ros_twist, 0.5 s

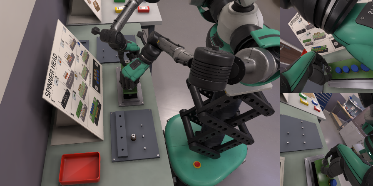R 472 -76 79, -1 0 -100, -68 -73 0, 16, tips 15 25 125, 15 69 126, 6 43 74, -10 40 66, -22 39 60. L 471 81 80, 2 0 -100, -93 -37 -2, 16, tips 15 -25 124, 15 -69 126, 6 -44 74, -10 -40 66, -21 -39 60. Base. Camera 522 782 808, -9 -67 -74, -99 11 2

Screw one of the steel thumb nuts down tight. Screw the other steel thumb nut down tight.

right_twist: {linear: {x: -0.001, y: -0.002, z: 0.001}, angular: {x: 0.00, y: -0.01, z: -0.13}}
right_gripper: {position: 0.007}
right_thumb: {thumb_x: 0.000, thumb_y: 0.012, thumb_z: 0.000}
right_index: {index_x: 0.000, index_y: -0.014, index_z: 0.000}
right_middle: {middle_x: 0.000, middle_y: 0.000, middle_z: 0.000}
right_ring: {ring_x: 0.000, ring_y: 0.000, ring_z: 0.000}
right_little: {little_x: 0.000, little_y: 0.000, little_z: 0.000}
left_twist: {linear: {x: 0.000, y: -0.001, z: 0.000}, angular: {x: 0.00, y: 0.00, z: -0.13}}
left_gripper: {position: 0.009}
left_thumb: {thumb_x: 0.000, thumb_y: -0.010, thumb_z: 0.000}
left_index: {index_x: 0.000, index_y: 0.012, index_z: 0.000}
left_middle: {middle_x: 0.000, middle_y: 0.000, middle_z: 0.000}
left_ring: {ring_x: 0.000, ring_y: 0.000, ring_z: 0.000}
left_little: {little_x: 0.000, little_y: 0.000, little_z: 0.000}
cmd_vel: {linear: {x: 0.000, y: 0.000}, angular: {z: 0.000}}
